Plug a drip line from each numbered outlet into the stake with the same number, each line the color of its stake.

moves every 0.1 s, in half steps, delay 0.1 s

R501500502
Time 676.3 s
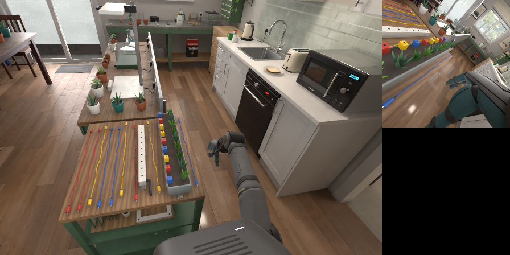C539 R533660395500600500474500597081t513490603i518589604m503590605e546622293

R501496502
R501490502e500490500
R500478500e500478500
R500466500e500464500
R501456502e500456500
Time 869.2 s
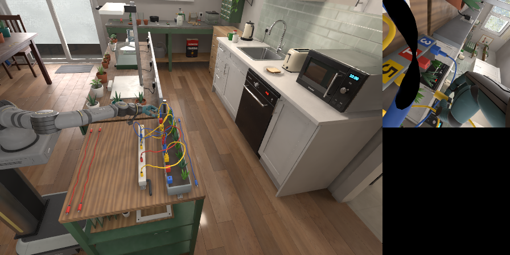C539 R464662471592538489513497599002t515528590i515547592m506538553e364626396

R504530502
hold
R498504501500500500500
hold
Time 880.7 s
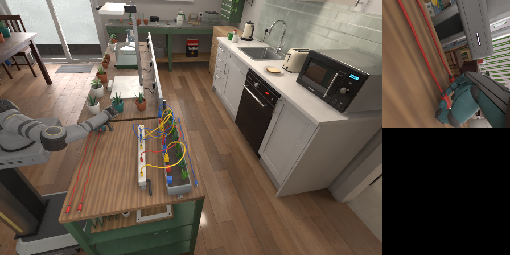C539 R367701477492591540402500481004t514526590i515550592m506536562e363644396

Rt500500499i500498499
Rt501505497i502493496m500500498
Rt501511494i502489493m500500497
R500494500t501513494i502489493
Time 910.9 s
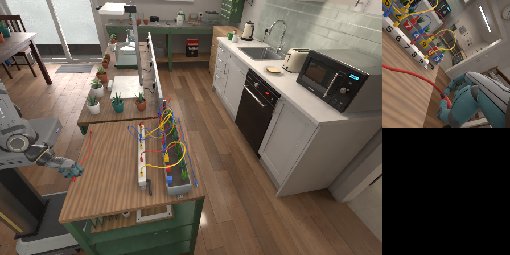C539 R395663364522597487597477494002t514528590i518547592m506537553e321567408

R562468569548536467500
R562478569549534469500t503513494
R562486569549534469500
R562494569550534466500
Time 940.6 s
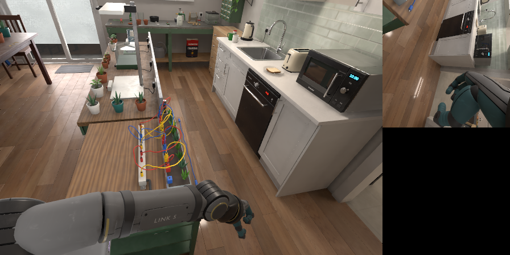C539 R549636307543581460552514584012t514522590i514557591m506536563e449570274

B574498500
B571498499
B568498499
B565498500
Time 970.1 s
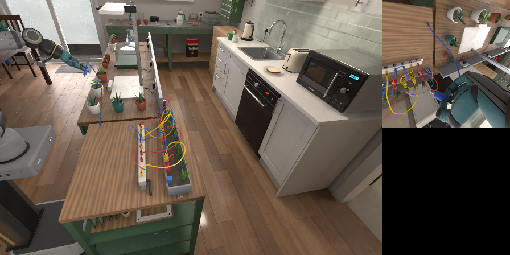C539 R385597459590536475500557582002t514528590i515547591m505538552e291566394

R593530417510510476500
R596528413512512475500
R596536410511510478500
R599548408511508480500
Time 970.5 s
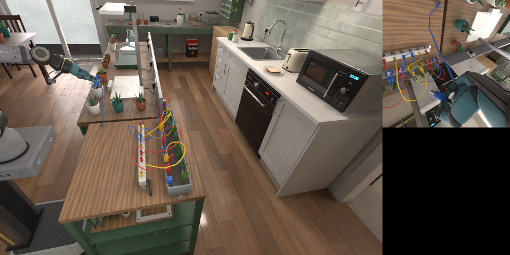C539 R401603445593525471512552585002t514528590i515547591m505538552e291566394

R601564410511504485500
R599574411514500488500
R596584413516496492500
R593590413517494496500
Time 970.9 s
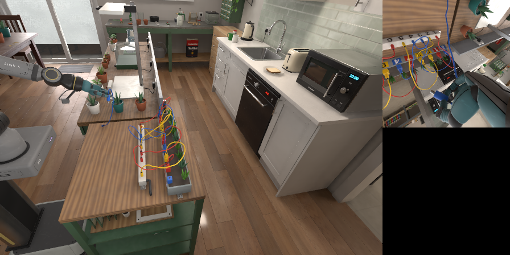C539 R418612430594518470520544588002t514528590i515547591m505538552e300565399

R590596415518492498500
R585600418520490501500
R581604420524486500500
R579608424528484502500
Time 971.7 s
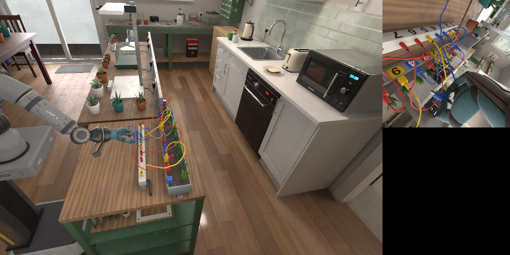C539 R448649403596526492504516599002t514528590i515547591m505538552e343580390

R505636489526478514500
R499618496517486508500
R499590498
R500564500t502514493i503486492
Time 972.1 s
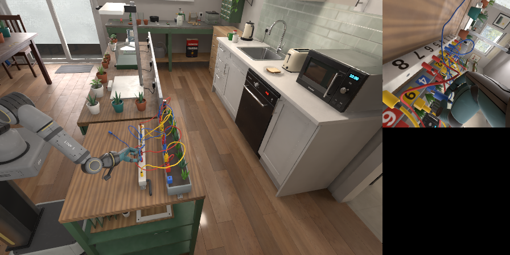C539 R450673400593534511489498599002t514528590i515547591m505538552e358599382

R500534500501500502500
hold
R500502500
hold
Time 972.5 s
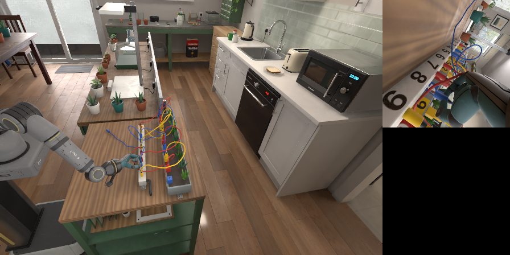C539 R450682400593534513488496599002t514528590i515547591m505538552e360605380

hold
hold
hold
hold
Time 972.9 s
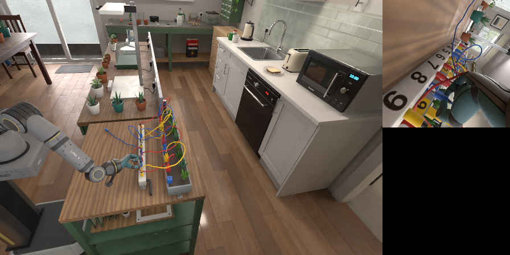C539 R450682400593534513488496599002t514528590i515547591m505538552e360605380

hold
R500506500501500497500
R497512499503500493500
R497514499
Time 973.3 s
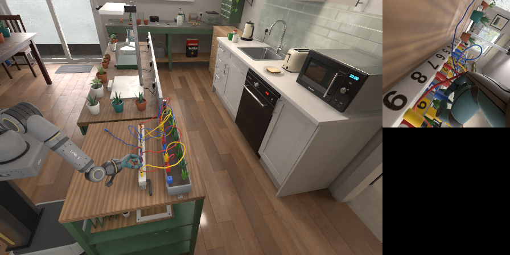C539 R450682400593534513488496599002t514528590i515547591m505538552e361606380

R499512498
R500512500
R500512500
R502514499
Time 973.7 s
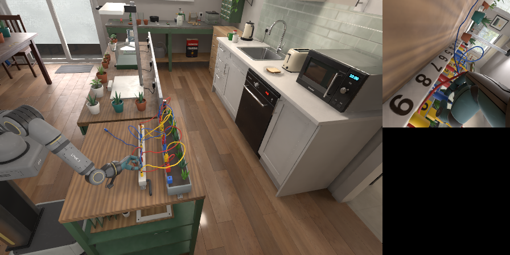C539 R450684400594531513488495599002t514528590i515547591m505538552e361608379

R501514497
R501512497
hold
hold
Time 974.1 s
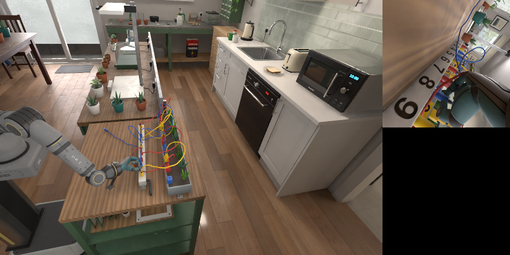C539 R450686400594531513488495599002t514528590i515547592m505538552e362610379

hold
R503508498t504521488i505481486m500500501
R503510498t504523485i505479483
R503514498i505478483
R502520496t504523485
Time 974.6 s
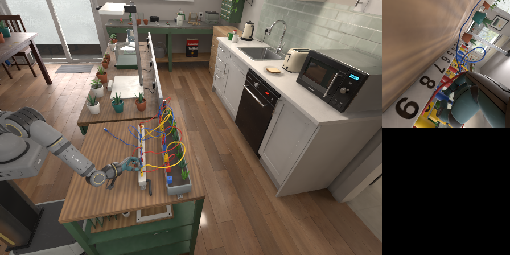C539 R450686400594531513488495599002t514529590i515547592m505538553e362610379

R502524496
R501526494
R502524496
R502522496498500501500
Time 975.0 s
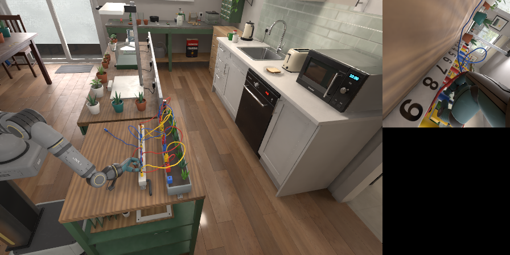C539 R450688400594531514487495599001t512529590i515548592m505538553e362612379

R502510499
R500502500
R500498500t507523485i506477482m500500499
R500496500
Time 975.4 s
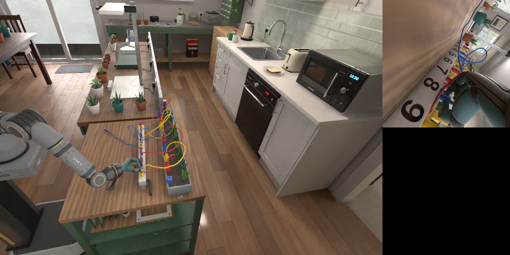C539 R450688400594531513488495599001t512529590i515548592m505538553e362612379

R500496500
hold
hold
hold
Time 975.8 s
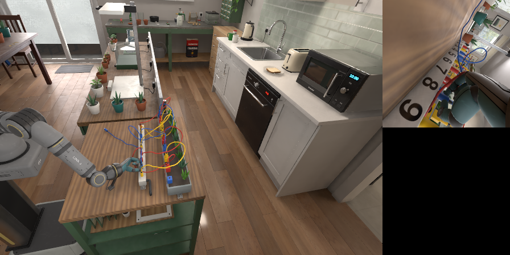C539 R450687400594531513487496599001t513529590i515547592m505538552e362611379

hold
Rt505521486i505479484m500499501
Rt503511494i502490492m500499504
Rt502498499i500504498m500499506
Rt501493501i498509499m500498507
Rt500492502i496510500m500499506
Rt500493501m500500504
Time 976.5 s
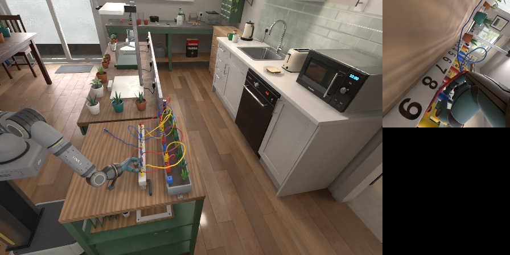C539 R450687400594531513488496599005t515527590i516551591m505536558e362611379

Rt500498500i499502500
hold
hold
hold
R486494500
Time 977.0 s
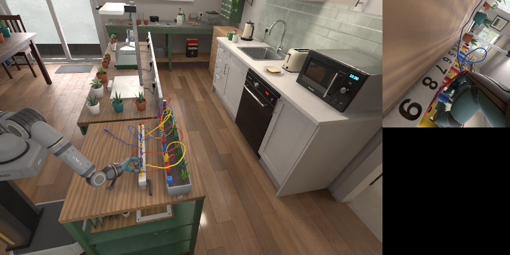C539 R450687400594531513487496599013t514522591i514557591m505536562e362611379

R459484497i500500501
R431472501504504509500
R412464514508510526500
R411460529513516544500
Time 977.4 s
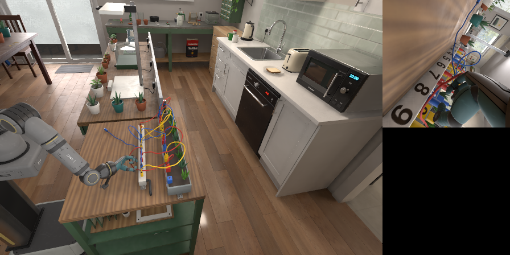C539 R442684400593534512489494599013t514522591i514557592m505536562e360605379

R416466543516520555500
R423472555519522560500
R430480564519522560500
R435484571519522560500
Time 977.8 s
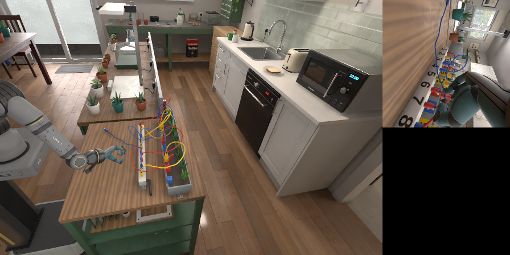C539 R427679407579561506505483598013t515522591i514557592m505536562e351588384

R438490579517522561500
R436492584517522561500
R437496592517522561500
R434502596519522560500
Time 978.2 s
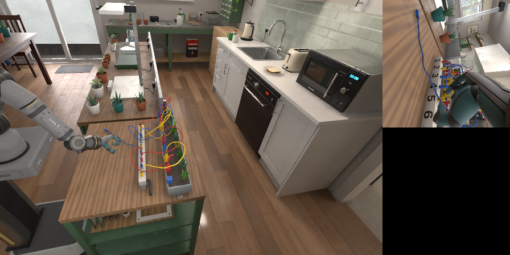C539 R415678421553585505525479594013t515522591i514557592m505536562e343579391

R436506602520522561500
R435510607520522561500
R435514610519524560500
R434520613519524560500
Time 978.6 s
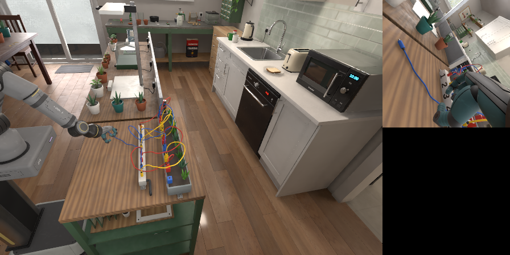C539 R402680440519598511545481587013t515522591i514557592m505536562e339576396

R433528615519524560500
R437534613518522558500
R442542607517520556500
R453544588514518546500
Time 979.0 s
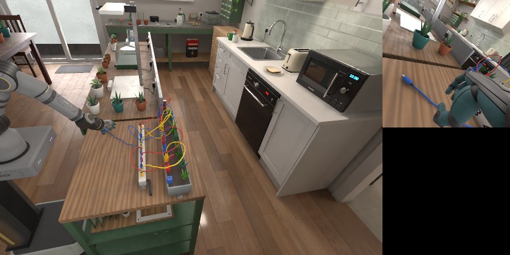C539 R389685460486597520562492578013t515522591i514557592m505536562e343578402

R467546561510512532500
R480536535507508517500
hold
hold
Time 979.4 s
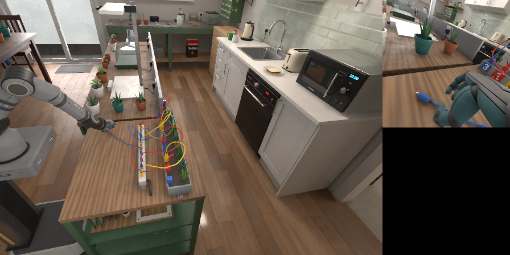C539 R383693471470592527568500573013t515522591i514557592m505536562e349585406

hold
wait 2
R493502505500498500500
R486506512
R479514519
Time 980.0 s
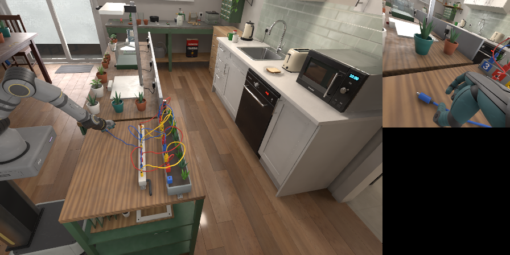C539 R383693471470591528568500573013t515522591i514557592m505536562e350586407

R477520523500498500500
R477528520
R482534517500498500500
R490532510
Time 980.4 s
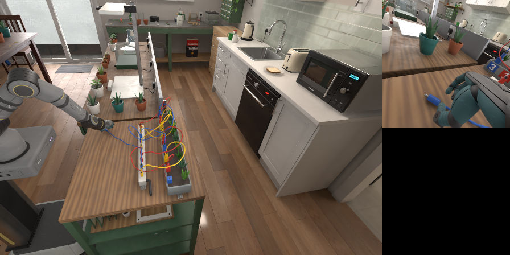C539 R379696475470591527567500574013t515522591i514557592m505536562e351588409

R495526503
hold
hold
R500500500
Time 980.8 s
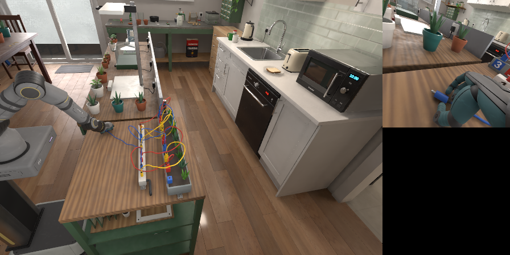C539 R377701476470591527567500574013t515522591i514557592m505536562e353591411

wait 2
Rt500503500i500497500
Rt500505500i501494500
hold
Ri501494500
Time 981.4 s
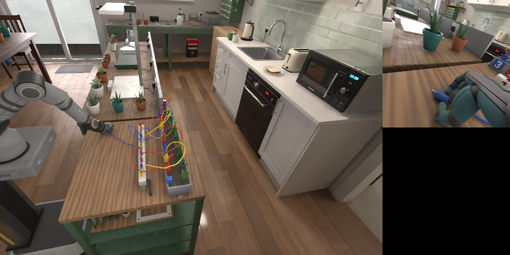C539 R377701477470591527567500574009t515524591i514555592m505536562e353591412

Rt500502500i500494500
Ri500494500
Rt500500499i500497498
Rt501506496i502493495m500500498
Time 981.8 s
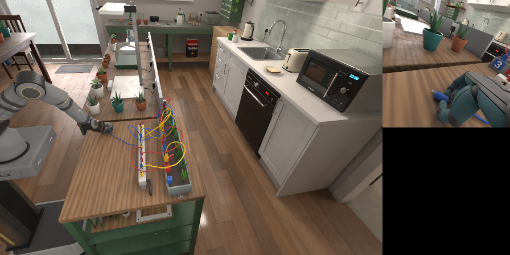C539 R377701477470591527567500574004t514526591i515549593m505536562e353591412

Rt501512493i502489492m500500497
Rt502513493i503489492
R502494499t502514494i501487493m500500497
R507470493
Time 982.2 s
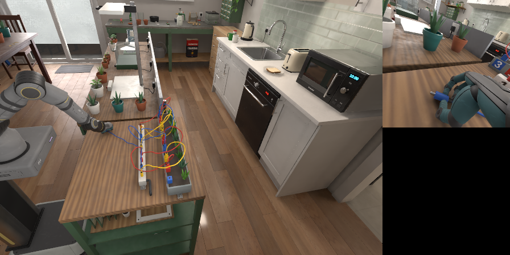C539 R377701477470591527567500574002t514527589i518547591m505536559e353591412

R514438485499500498500m500500497
R534410467496498491500t503514493
R553396450492496484500
R573398433485494474500m500500498
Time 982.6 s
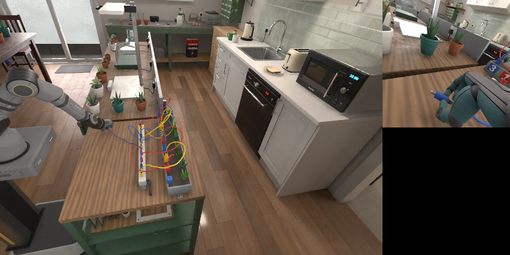C539 R380693474471592526567500575002t514527590i516546591m505536556e350586407

R581406423480492467500
R587416419479492461500
R591426414477492460500m500501498
R596436410476492458500
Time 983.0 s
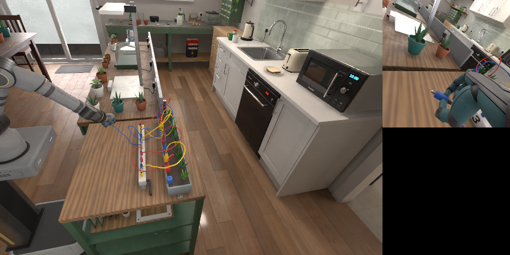C539 R394676462488598516563495578002t515527590i516546591m506536554e338576404

R598442409476492458500
R599448408476492458500
R600454405475492456500
R602460404475492456500
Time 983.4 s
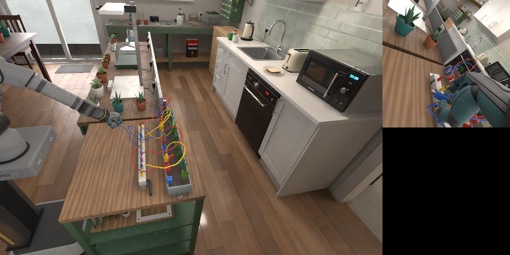C539 R412665446513599502557491582002t515527590i516546591m506537553e334573402

R603464403475492456500e521510464
R603470403475492456500
R605474402474492455500
R605478402474490455500
